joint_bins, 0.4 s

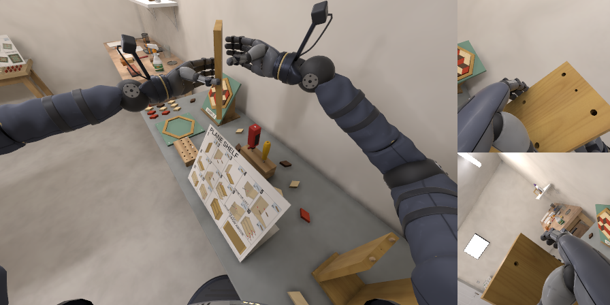R joints 69 35 -49 102 73 -29 95, 596 9 547, -3 100 3, 100 3 0, 96, tips 15 -32 110, 21 126 111, 4 127 112, -12 127 108, -30 122 87. L joints 97 50 -96 105 138 2 47, 594 31 494, 0 -100 0, -100 0 0, 96, tips 15 11 121, 20 -119 116, 4 -119 116, -13 -119 114, -28 -111 97. Torso joints 781. Base. Head 0 47. Camera 130 0 672, 68 0 -73, 0 -100 0

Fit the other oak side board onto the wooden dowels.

132 122 122 127 114 129 142 255 128 128 128 128 128 128 128 128 128 128 128 128 128 128 128 130 128 127 128 129 128 128 255 128 128 128 128 128 128 128 128 128 128 128 128 128 128 128 127 128 128 128 128 128
